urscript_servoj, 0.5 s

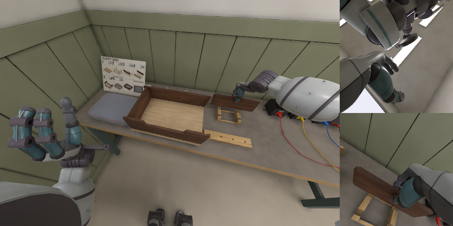R joints 79 63 -80 98 49 -57 55, 751 -402 984, 0 0 -100, 99 -17 0, 9, tips 22 41 153, 34 71 154, 11 71 154. L joints -16 12 20 140 6 69 -1, 279 284 1332, 54 -10 84, 82 29 -49, 69, tips 21 -13 153, 34 -103 154, 9 -103 154. Torso joints 550. Base. Head 5 50. Camera 131 7 1525, 64 6 -77, 9 -100 0
servoj([1.3856, 1.0978, -1.4003, 1.7036, 0.8490, -0.9987, 0.9664]) # right
rq_move(235) # right
set_thumb([0.022, 0.041, 0.153]) # right
set_index([0.034, 0.071, 0.154]) # right
set_middle([0.011, 0.071, 0.154]) # right
servoj([-0.2730, 0.2085, 0.3413, 2.4451, 0.1054, 1.2126, -0.0248]) # left
rq_move(107) # left
set_thumb([0.021, -0.013, 0.153]) # left
set_index([0.034, -0.103, 0.154]) # left
set_middle([0.009, -0.103, 0.154]) # left
set_torso([0.550])
set_base([0.000, 0.000, 0.0000])
set_head([0.0858, 0.8719])

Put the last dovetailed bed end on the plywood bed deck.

servoj([1.4812, 1.2829, -1.3339, 1.9256, 1.0432, -1.0519, 0.7606]) # right
rq_move(255) # right
set_thumb([0.026, 0.077, 0.137]) # right
set_index([0.030, 0.054, 0.147]) # right
set_middle([0.007, 0.054, 0.145]) # right
servoj([-0.2782, 0.2077, 0.3404, 2.4417, 0.1038, 1.2154, -0.0241]) # left
set_thumb([0.021, -0.014, 0.153]) # left
set_index([0.033, -0.103, 0.154]) # left
set_torso([0.551])
set_base([0.000, 0.000, -0.0003])
set_head([0.0873, 0.8717])
